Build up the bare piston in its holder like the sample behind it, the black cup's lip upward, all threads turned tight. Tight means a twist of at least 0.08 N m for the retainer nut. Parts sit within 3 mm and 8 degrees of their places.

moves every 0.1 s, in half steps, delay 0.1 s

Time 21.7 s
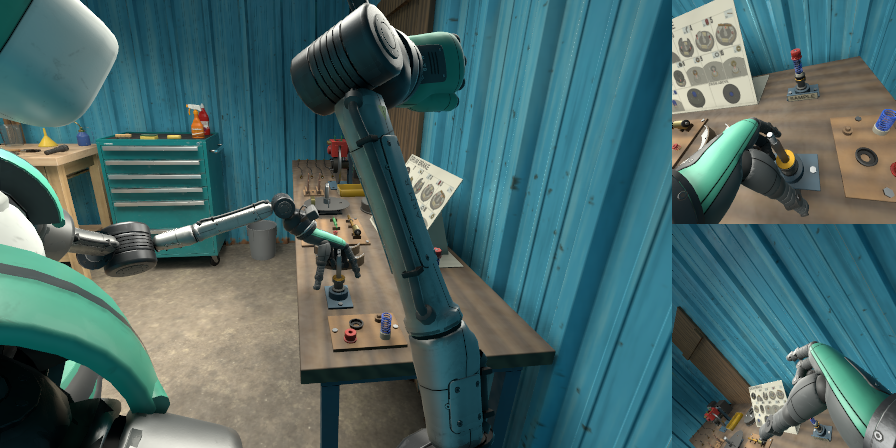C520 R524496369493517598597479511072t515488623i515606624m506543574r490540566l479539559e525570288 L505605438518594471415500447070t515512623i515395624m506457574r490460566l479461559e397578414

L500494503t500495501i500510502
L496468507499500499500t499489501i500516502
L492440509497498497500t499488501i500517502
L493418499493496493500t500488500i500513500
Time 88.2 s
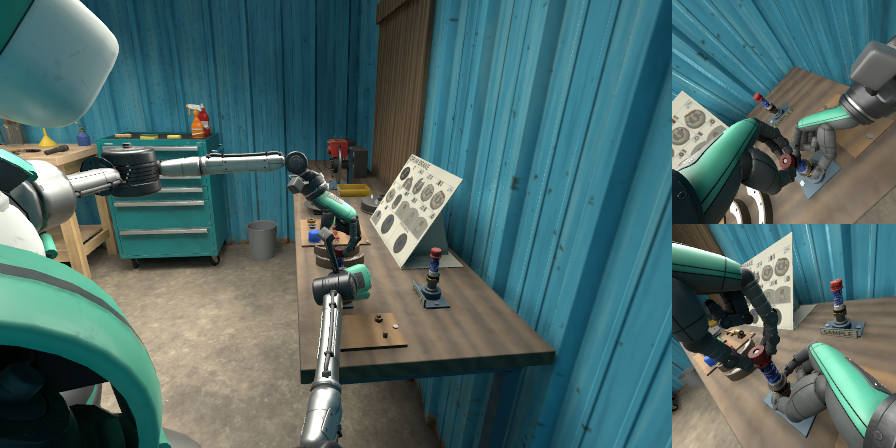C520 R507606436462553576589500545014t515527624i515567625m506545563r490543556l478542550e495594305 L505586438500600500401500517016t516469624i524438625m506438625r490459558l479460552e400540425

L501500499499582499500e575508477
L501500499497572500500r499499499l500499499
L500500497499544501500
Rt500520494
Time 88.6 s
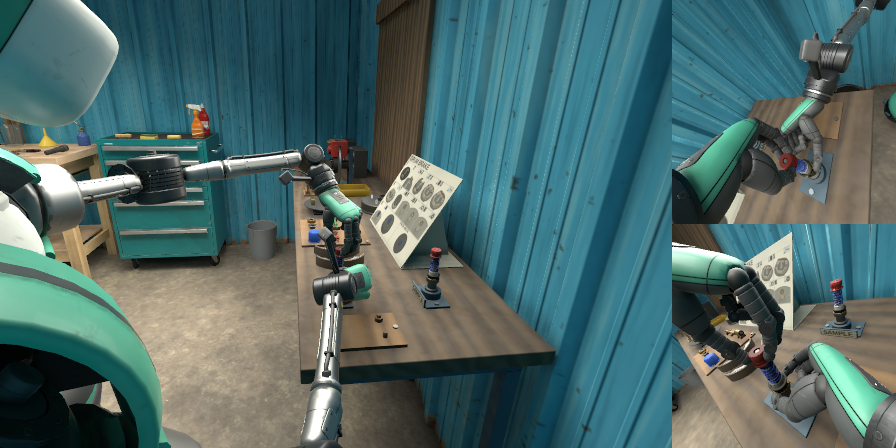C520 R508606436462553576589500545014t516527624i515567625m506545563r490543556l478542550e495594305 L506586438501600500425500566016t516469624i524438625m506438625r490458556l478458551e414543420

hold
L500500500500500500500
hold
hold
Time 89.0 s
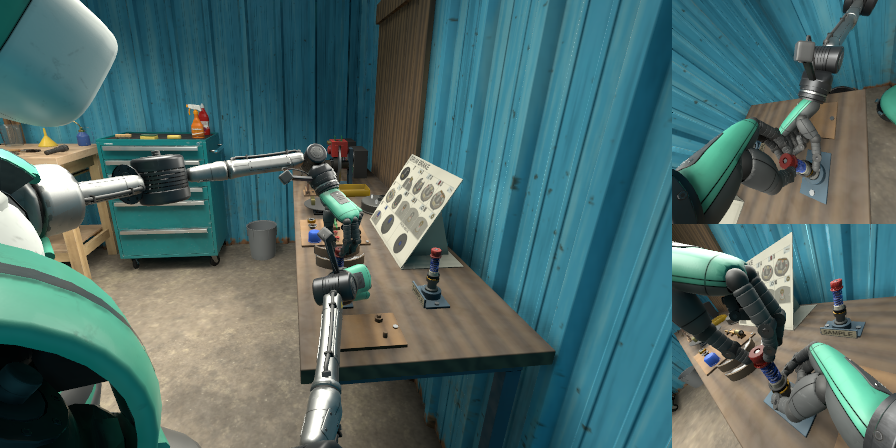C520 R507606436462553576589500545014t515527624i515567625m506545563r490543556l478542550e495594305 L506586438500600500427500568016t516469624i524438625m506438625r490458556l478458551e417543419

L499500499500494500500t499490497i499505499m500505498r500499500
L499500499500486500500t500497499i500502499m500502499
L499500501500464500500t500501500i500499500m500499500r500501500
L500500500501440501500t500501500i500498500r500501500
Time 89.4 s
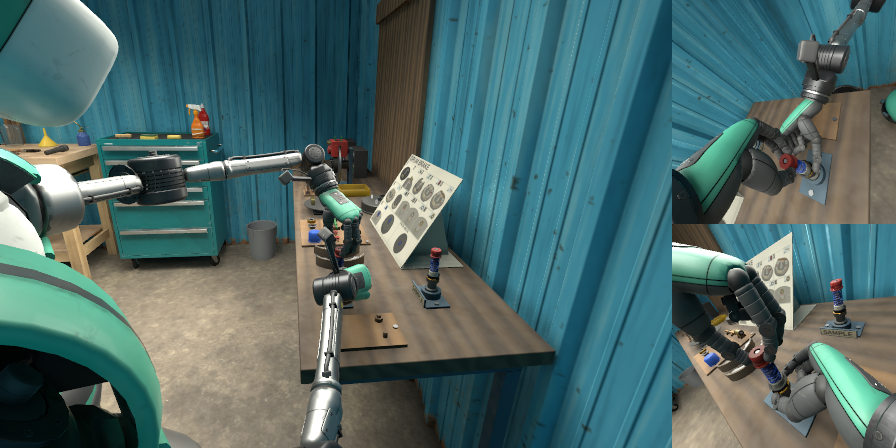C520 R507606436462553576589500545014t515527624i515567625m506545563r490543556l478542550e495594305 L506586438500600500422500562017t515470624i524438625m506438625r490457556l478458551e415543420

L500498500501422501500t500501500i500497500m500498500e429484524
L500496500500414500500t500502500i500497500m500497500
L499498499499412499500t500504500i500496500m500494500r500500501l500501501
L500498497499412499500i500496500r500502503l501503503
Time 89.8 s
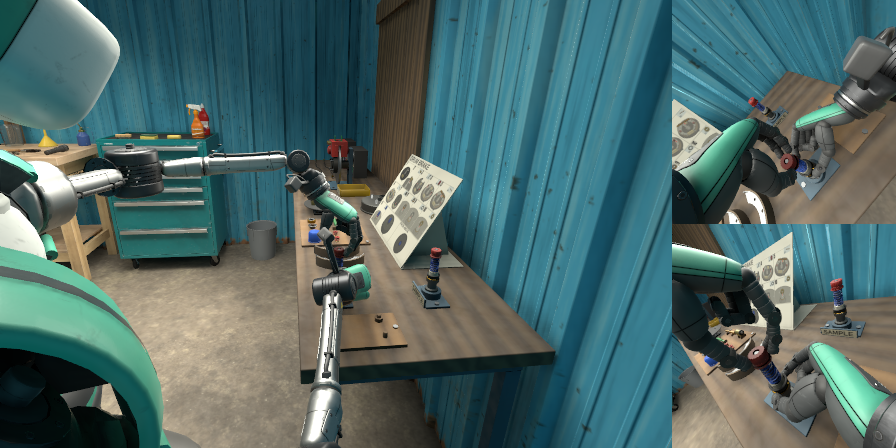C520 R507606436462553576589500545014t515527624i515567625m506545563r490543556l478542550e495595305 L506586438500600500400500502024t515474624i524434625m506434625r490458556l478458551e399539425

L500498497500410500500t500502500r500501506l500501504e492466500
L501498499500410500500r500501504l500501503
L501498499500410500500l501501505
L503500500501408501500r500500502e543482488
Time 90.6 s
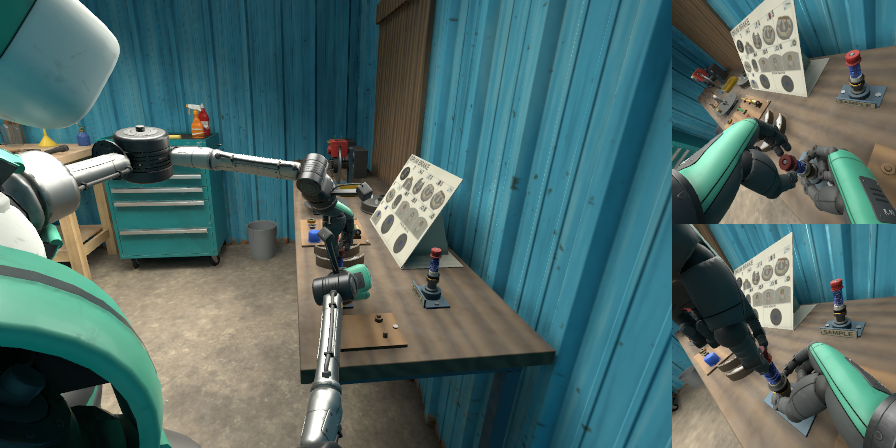C520 R507606436462553576589500545014t515527624i515567625m506545563r490543556l478542550e495594305 L506586438501600500465500406029t515476624i524431625m506431625r490460564l479461559e409531422

L500502497499408501500r500500502
L500502497499410501500e580506454
L500500497500416503500
L500498497500428503500
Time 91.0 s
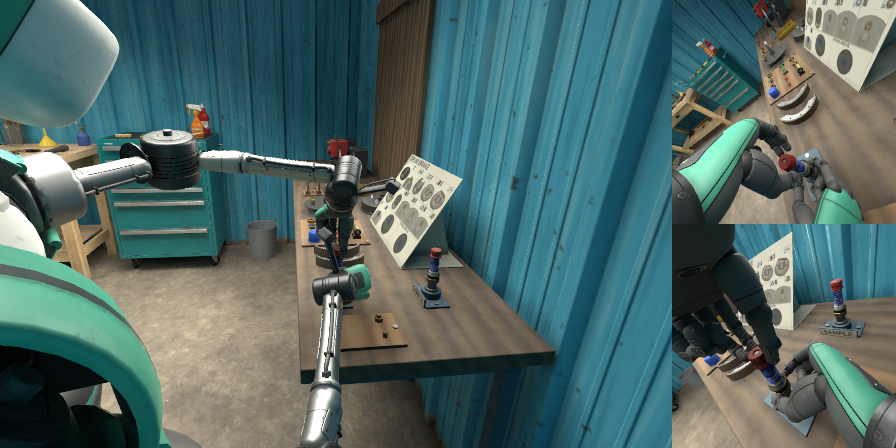C520 R507606436462553576589500545014t515527624i515567625m506545563r490543556l478542550e495594305 L506586438501600500529500404029t515476624i524431625m506431625r490460566l479461559e425532414

L498502496499458501500
L499502499499484501500
hold
hold
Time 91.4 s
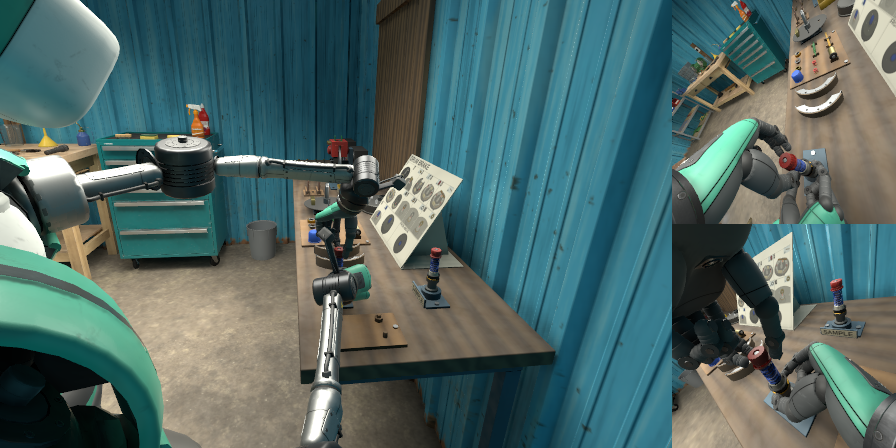C520 R507606436462553576589500545014t515527624i515567625m506545563r490543556l478542550e495594305 L506586438500600500554500416029t515476624i524431625m506431625r490460566l479461559e435534408

L497498500500504500500t500498500i500502500m500503500
L496498502500506500500t500495500i500507500m500505500
L496498502500508500500i500504500m500505500
L500500500500516500500t500496500i500504500m500505500
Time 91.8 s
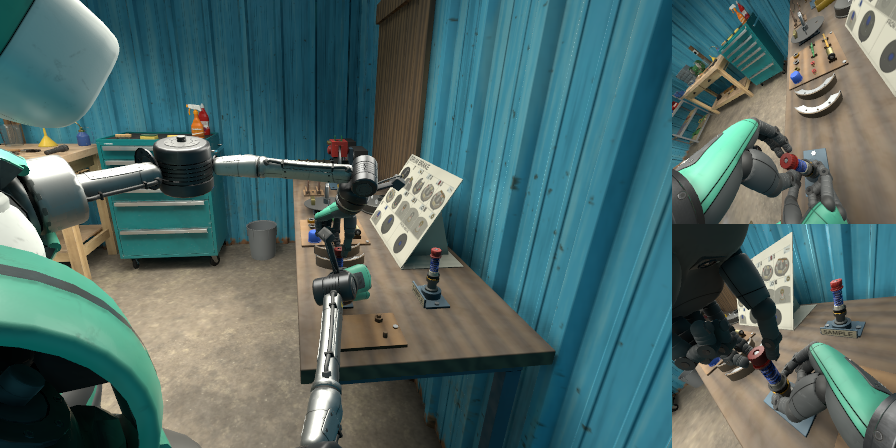C520 R507606436462553576589500545014t515527624i515567625m506545563r490543556l478542550e495594305 L505586438500600500551500414022t515472624i524435625m506434625r490460566l479461559e434534408

L500500500500538500500t500496500i500504500m500505500
L500500500500560500500t500496500e448482536
L499498501500576497500t500496499i500501500m500502499
L500498500499584499500t500491497i499502499m500504498r500500497l500499498
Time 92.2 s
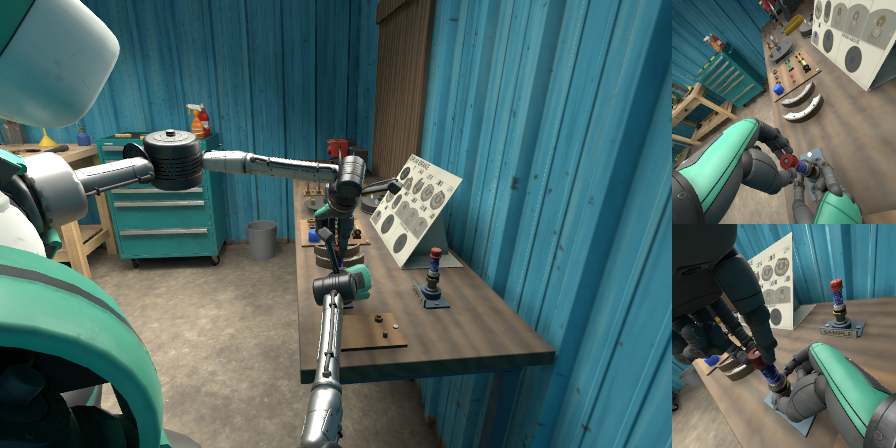C520 R507606436462553576589500545014t515527624i515567625m506545563r490543556l478542550e495594305 L505586438500600500520500402017t515470625i524438626m506438626r490460566l479461559e427532413

L500498500499588499500t501486495i499505498m500506497l501500497
L500498500500588500500r500500497l501499497e424502533
L500498500499588499500t500486496i499506498m500508497r500500497l501499498
L500498500499588499500r500500497l501500498e434508521
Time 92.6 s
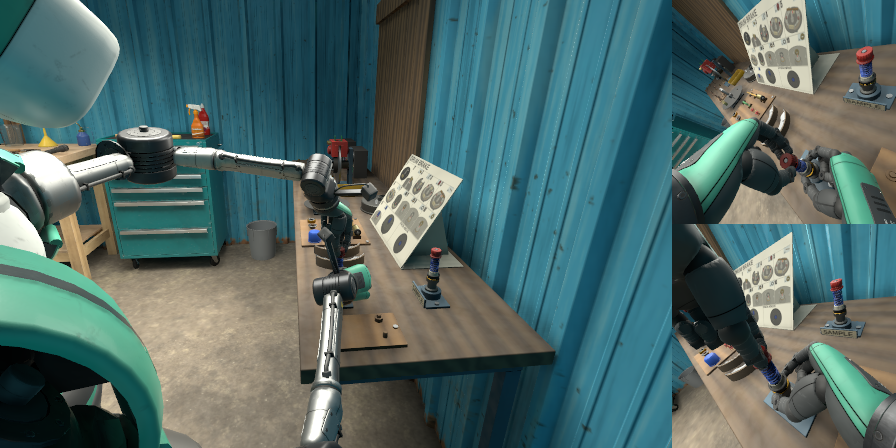C520 R507606436462553576589500545014t515527624i515567625m506545563r490543556l478542550e495594305 L505586438499600500457500410015t516469624i524438625m506438625r490460563l479460556e411531421

L500498500499588499500i499506498r500500497l500500498
L500498500499588499500
Rt502521494i503480494 L500498500499588499500r500499497l500500498e469516507
L500500503499588499500
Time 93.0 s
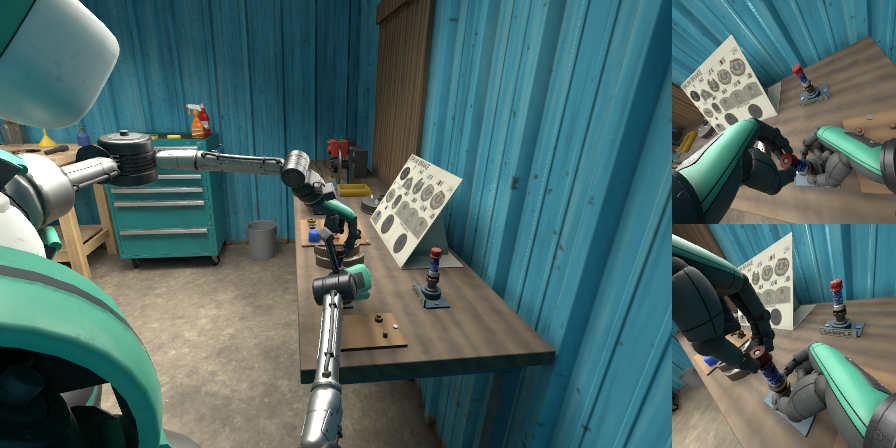C520 R507606436462553576589500545014t515527624i515567625m506545563r490543556l478542550e495594305 L505586438499600500411499454015t516469624i524438625m506438625r490460559l479460554e400534425

L500500503499588499500r500499498l500499498
L500500500499590499500
L500500500500590497500
L501500499500588497500r499499499l500499499
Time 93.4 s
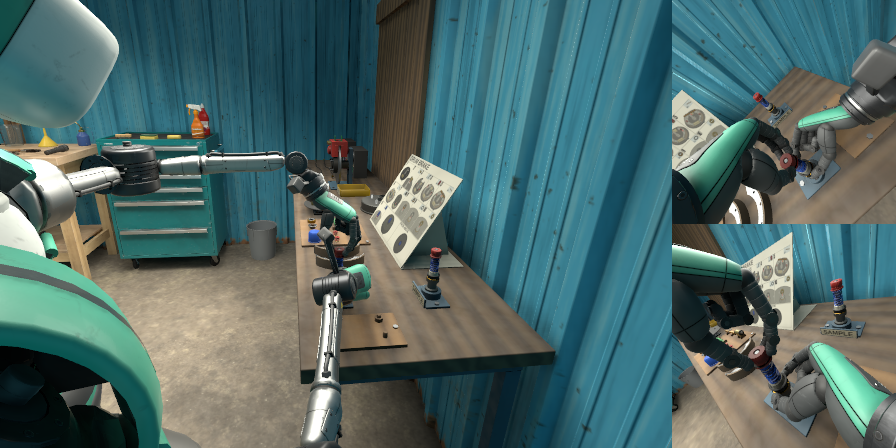C520 R507606436462553576589500545014t515527624i516567625m506545563r490543556l478542550e495594305 L505586438500600500401500517015t516469624i524438625m506439625r490459557l478459552e400539425

L501500499500582500500e575508477
L500500497500572500500
L500500497500544500500r500498499
hold
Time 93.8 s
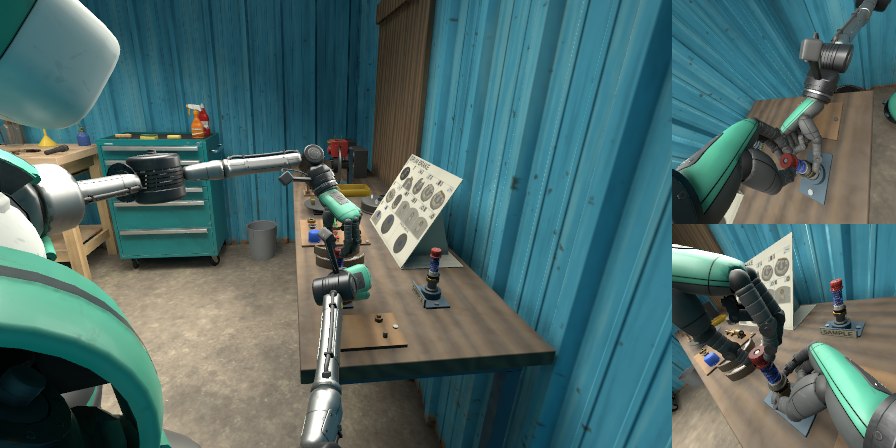C520 R507606436462553576589500545014t515527624i516567625m506545563r490543556l478542550e495594305 L506586438500600500425501566015t516469624i524438625m506439625r490458556l478458551e414542421

L499500501501504501500t499489497i499505499m500506498
Lt499491498i499504499m500505498
hold
L501500499500498500500t500493498i499503499m500504498
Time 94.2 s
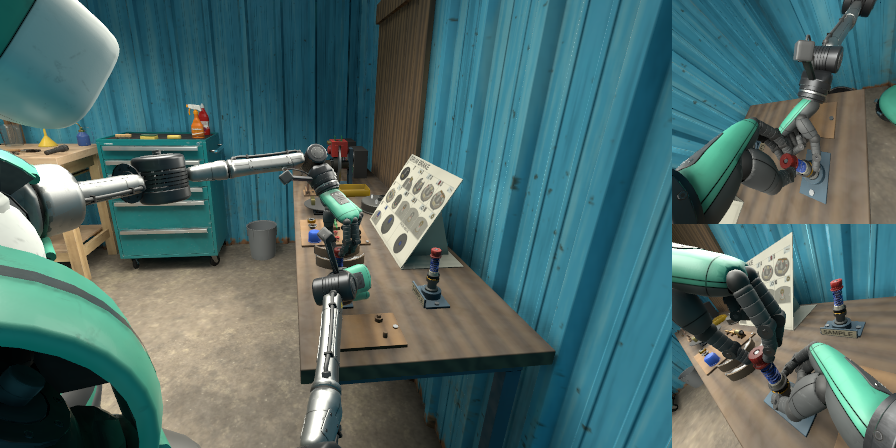C520 R507606436462553576589500545014t515527624i516567625m506545563r490543556l478542550e495594305 L506586438500600500427500568015t515469624i524438625m506439625r490457556l478458551e417542419

L501498499500494500500t500497500i500501500m500501500
L500498500500484500500t500500499i500499500m500499500
L500500500500462500500t500501500i500498500m500499500
L499500501500440500500t500501500i500498500m500498500
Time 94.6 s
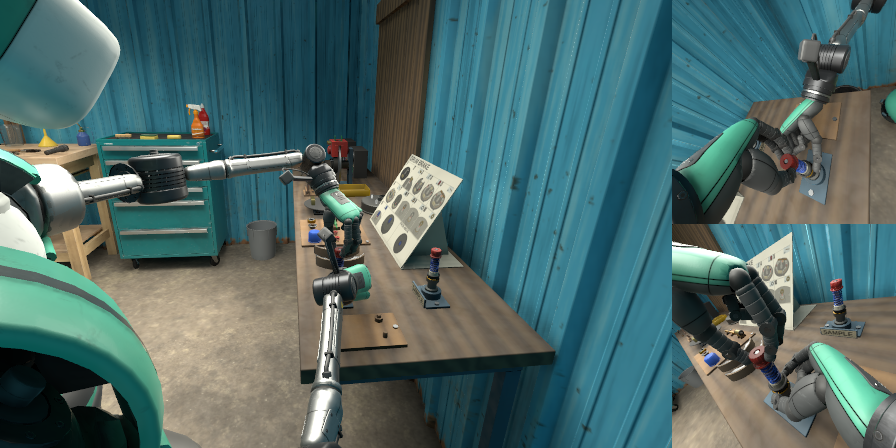C520 R507606436462553576589500545014t515527624i516567625m506545563r490543556l478542550e495594305 L506586438500600500418500557019t515471624i524437625m506437626r490457556l478458551e412543421

L497498500500424500500t501502500i500497500m500497500e427482523
L499498499501416499500t501504500i500495500m500494500r500501501l500501501
L500498497501412499500t500504500r500501502l500500503
L500500497500410500500t500502500i500497500r500502506l500501503
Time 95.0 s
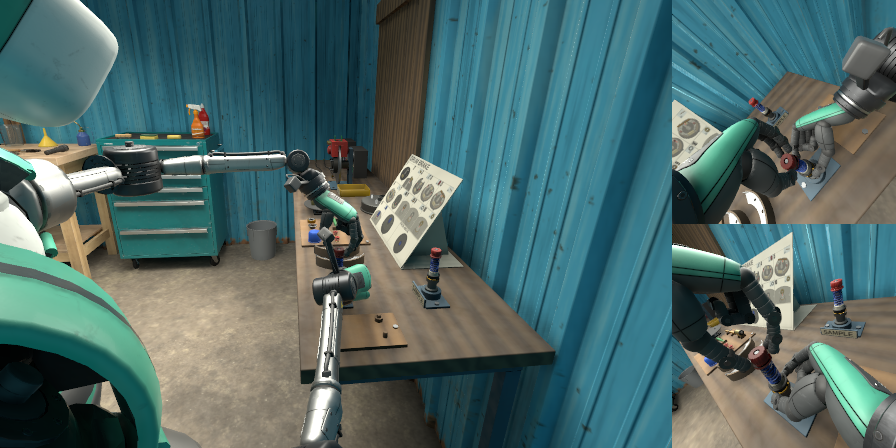C520 R507606436462553576589500545014t515527624i516567625m506545563r490543556l478542550e495594305 L506586438500600501401500510026t515474624i524433625m506433626r490457556l478459552e402539424

L501498499500410500500r500501504l501502506
L501498499500410500500r500503504l501501503e510466495
L501498499500410500500r500502504l500500503
L503498500500410500500l500500502
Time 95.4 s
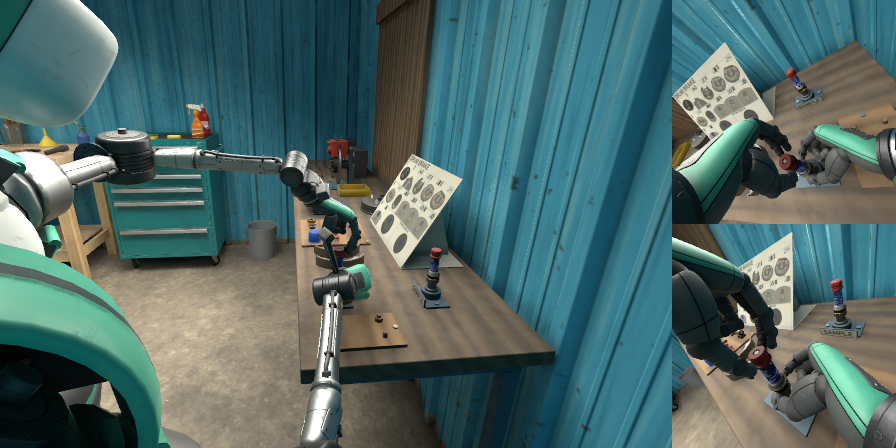C520 R507606436462553576589500545014t515527624i516567625m506545563r490543556l478542550e495594305 L505586438500600500415500447029t515476624i524431625m506431626r490460562l478460557e399533425

L503500500500408500500
L501498501501408501500r500499501e567486477
L500498500500410503500r500499501l501500501
L501498499500410503500r500499501
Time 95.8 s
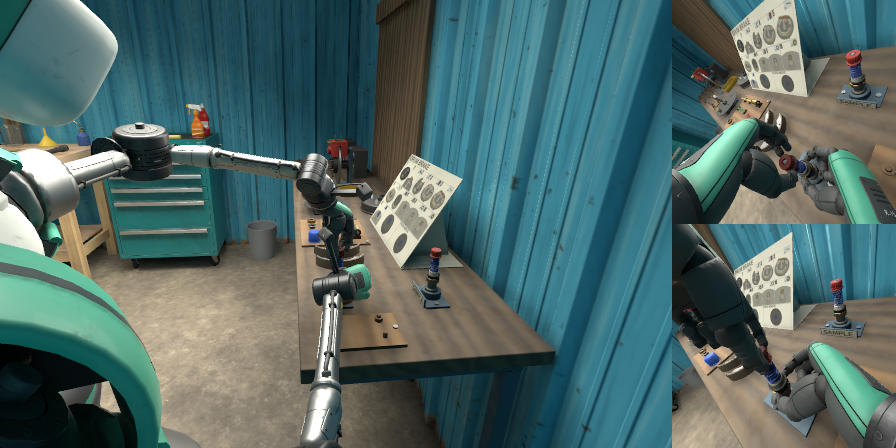C520 R507606436462553576589500545014t515527624i516567625m506545563r490543556l478542550e495594305 L506586438501600500465500406029t515476624i524431625m506431626r490460565l478460559e409530422

L500502497500408503500e585504458
L500502497500410503500l500501500
L500500497500418503500
L498500496499428501500
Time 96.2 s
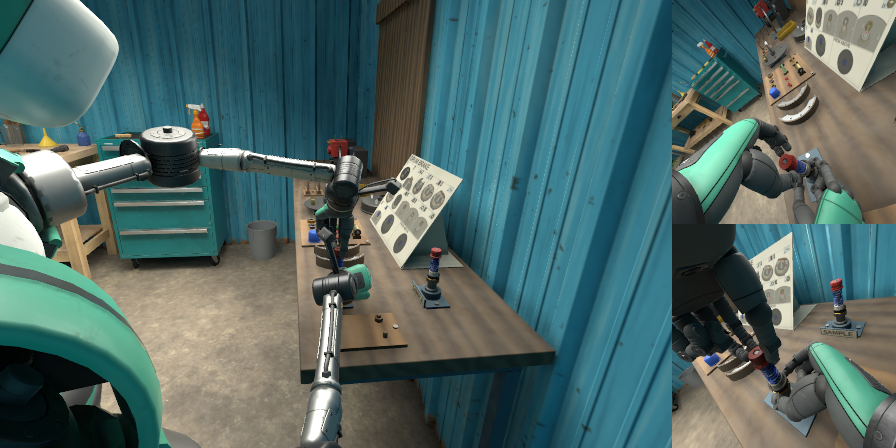C520 R507606436462553576589500545014t515527624i516567625m506545563r490543556l478542550e495594305 L506586438500600500529500404029t515476624i524431625m506431626r490460566l479461559e426531414

L497500497500456500500
hold
hold
hold
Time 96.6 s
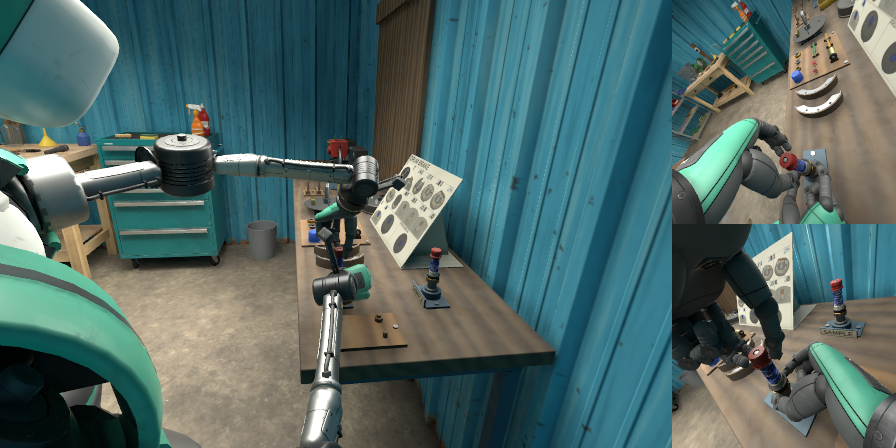C520 R507606436462553576589500545014t515527624i516567625m506545563r490543556l478542550e495594305 L506586438500600500553500415029t515476624i524431625m506431626r490460566l479461559e434533408

L500500500499502501500t500497500i500502500m500503500
L499500501500504500500t500495500i500505500m500506500
L499500501500508500500t500495500
L499498501500516500500t500496500i500505500m500506500
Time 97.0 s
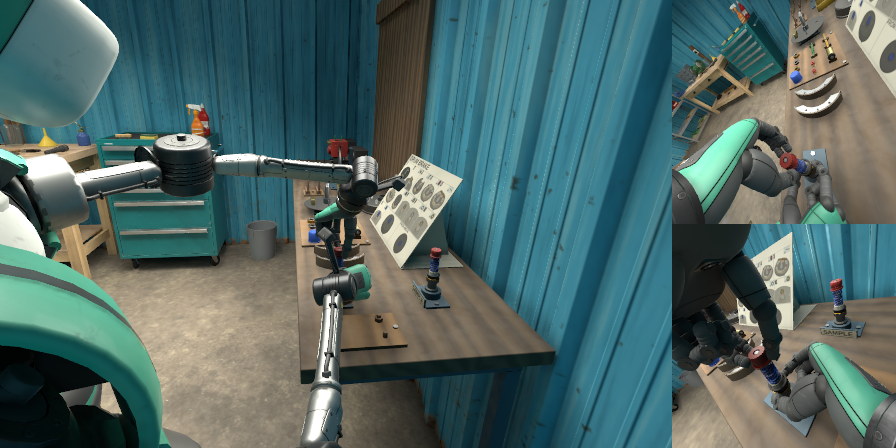C520 R507606436462553576589500545014t515527624i516567625m506545563r490543556l478542550e495594305 L506586438500600500551500414022t515472624i524434625m506435626r490460566l479461559e434533408

L500498500500538500500t500496500i500505500e467484524
L500498500500560500500t500498499i500501500m500502499
L500498500499576499500t500492498i499502499m500503498r500500499l500499499
L500500500499584499500t501487496i499505498m500504497r500500497l501500497
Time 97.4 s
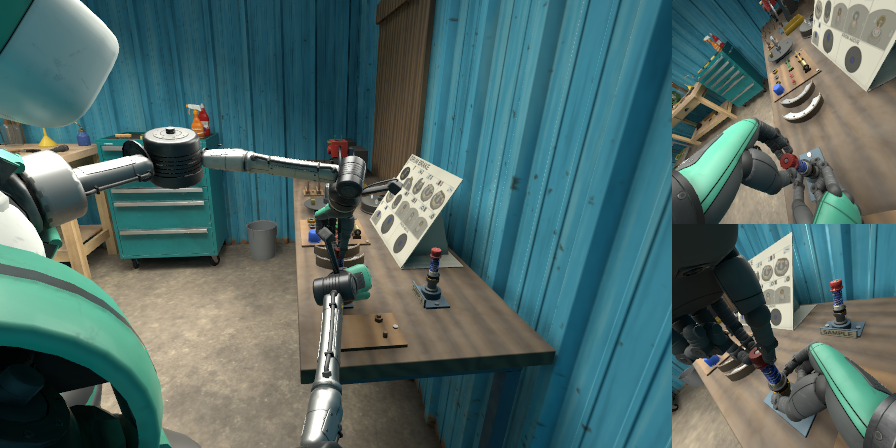C520 R508606436462553576589500545014t515528624i516567625m506545563r490543556l478542550e495594305 L506586438500600500521500402017t516471624i524437626m506439625r490460566l479461559e427531413

L500498500499588499500t501487496i499506498m500505498l501499497e421492539
L500498500500588500500t500487496i499508498m500506498r500500497
L500498500500588500500r500500497l501500498
L500498500499588499500l500500498e433510523
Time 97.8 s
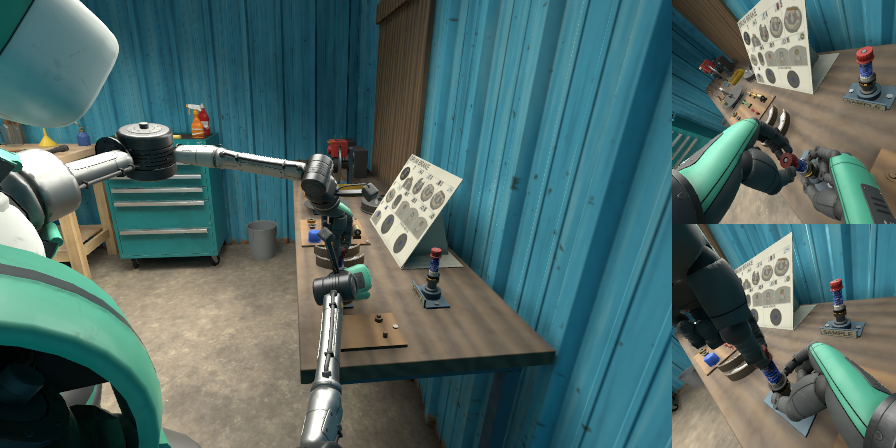C520 R508606436462553576589500545014t515528624i516567625m506545563r490543556l478542550e495594305 L506586438499600500458500409015t516469624i524437625m506439625r490460562l479460556e412530421

L499498501499588499500r500500497l500500498
L500498500499588499500
L500498500499590499500r500499497l500499498e469516507
L499500501499590499500
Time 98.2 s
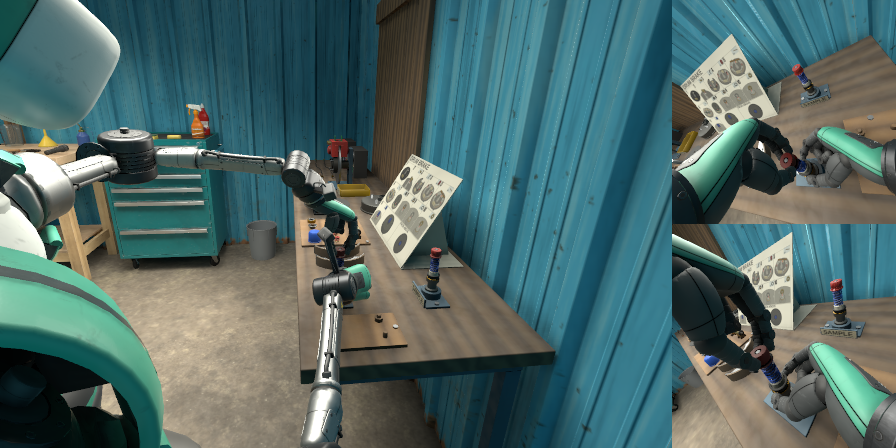C520 R507606436462553576589500545014t515528624i516567625m506545563r490543556l478542550e495595305 L506586438499600500411499454015t516469624i524437625m506439625r490460559l479460554e400533424

L499500501499588499500
L500500500499588499500r499499499l500499498
L501498499499590499500
L501500499500590497500
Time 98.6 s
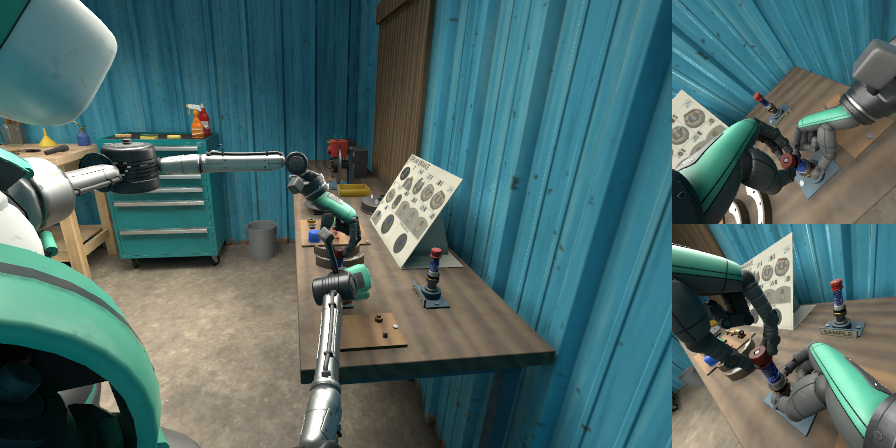C520 R507606436462553576589500545014t515528624i516567625m506545563r490543556l478542550e495594305 L506586438499600500401499516015t516469624i524437625m506439625r490459557l478459551e400538425

L501500499500584497500r500498499
L500500497500570500500
L500500497501542501500
L499500499501516501500
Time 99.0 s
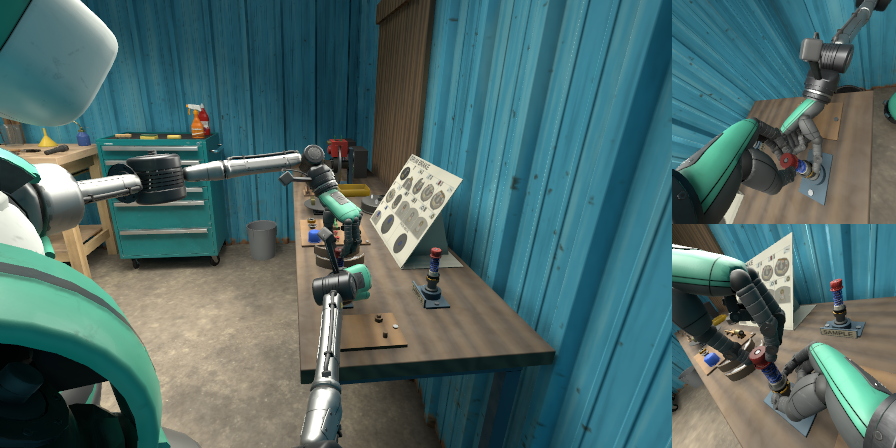C520 R507606436462553576589500545014t515528624i516567625m506545563r490543556l478542550e495594305 L506586438500600500425500566015t516469624i524437625m506439625r490457556l478458551e414543420

hold
hold
L501500499500494500500t500490497i499506498m500504498
L501498499500486500500t500497499i500502499m500501499e481494509
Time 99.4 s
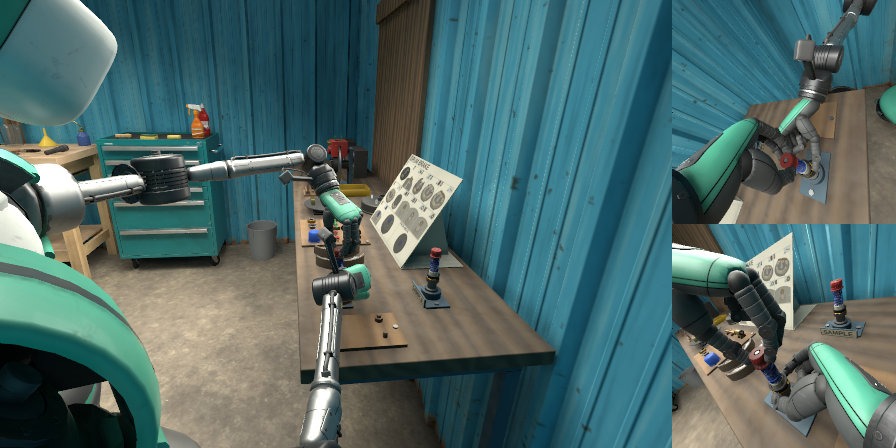C520 R507606436462553576589500545014t515527624i516567625m506545563r490543556l478542550e495594305 L506586438500600500426500568015t516469624i524437625m506439625r490457556l478458551e417543419

L500498500500464500500t500501500i500499500m500499500
L499498501500440500500i500498500m500499500
L499498501501422499500t501501500i500498500m500498500e426482524
L500498500501414499500t501502500i500497500m500498500
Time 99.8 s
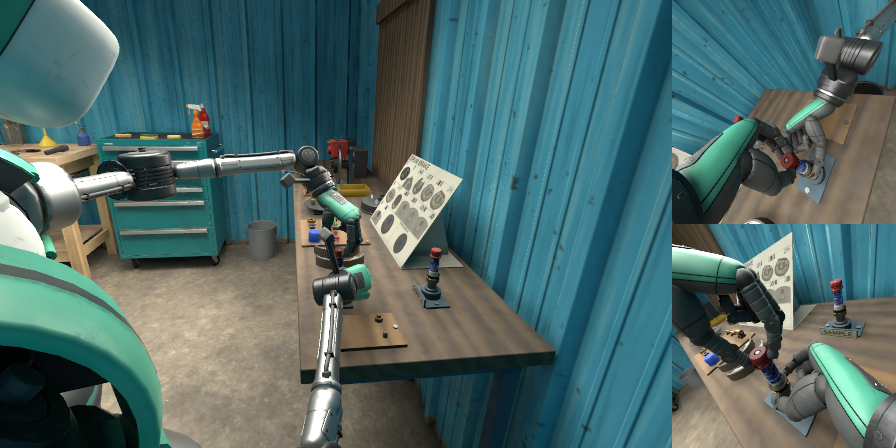C520 R507606436462553576589500545014t515527624i516567625m506545563r490543556l478542550e495594305 L506586438500600500409500541019t515471624i524436625m506438625r490457556l478458551e409542422

L500498497500412500500t501505500i500495500m500494500r500501501l500501501
L500500497500412500500r500500503
L501500499500410500500t500502500m500496500r500501504l500501504
L501498499500410500500r500503505e513466495
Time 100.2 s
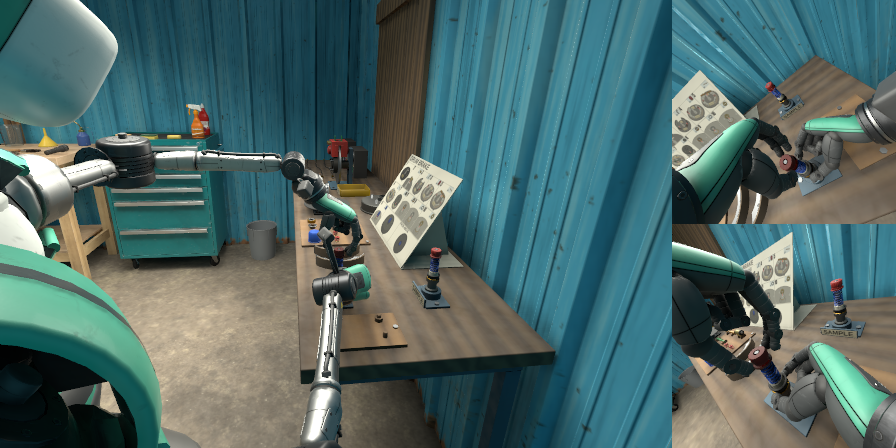C520 R507606436462553576589500545014t515527624i516567625m506545563r490543556l478542550e495594305 L506586438500600500402500478029t515476624i524431625m506432625r490457558l478459552e398535425

L501498499500410500500r500502506l501501506
L500498500501408501500l501500503
L501498501501408501500r500500502l500500503e557480482
L501498501501410501500r500500502l500500502
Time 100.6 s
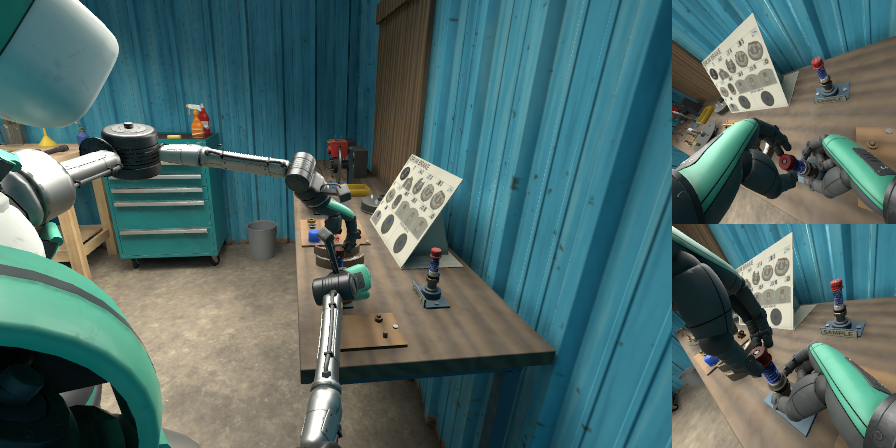C520 R507606436462553576589500545014t515527624i516567625m506545563r490543556l478542550e495594305 L506586438500600500437500423029t515475624i524431625m506431625r490460564l479460557e403530423

L500498500501410501500
L501500499499408501500e579496464
L501500499499408501500l501501501
L500500497500410503500
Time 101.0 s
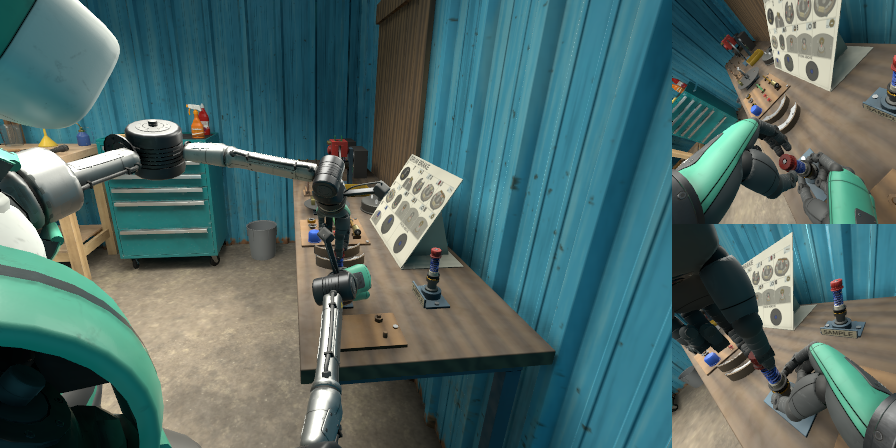C520 R507606436462553576589500545014t515527624i516567625m506545563r490543556l478542550e495594305 L506586438501600500497500400029t515475624i524431625m506431625r490460566l478460559e417528418

L498502496500418503500
L500502497500428503500
L500500497499456501500
hold
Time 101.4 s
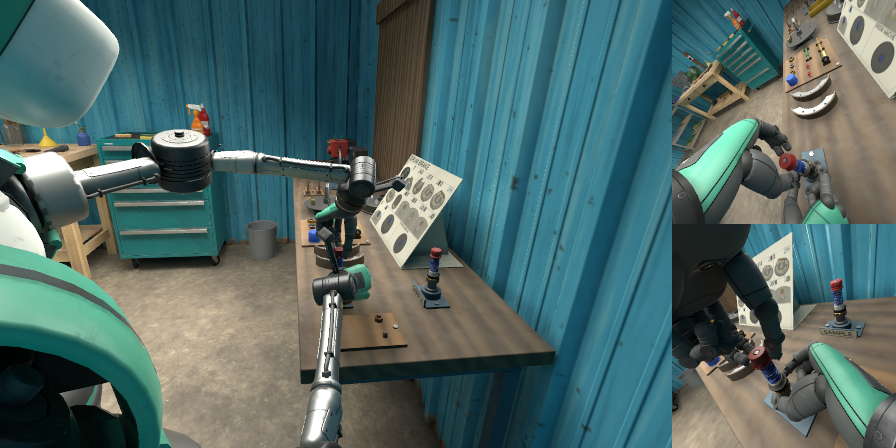C520 R507606436462553576589500545014t515527624i516567625m506545563r490543556l478542550e495594305 L506586438500600500551500414029t515475624i524431625m506431625r490460566l479461560e433531409

hold
Rt503520493
L499500501t500498500i500503500m500502500
L496500502500502500500t500496500i500505500m500505500
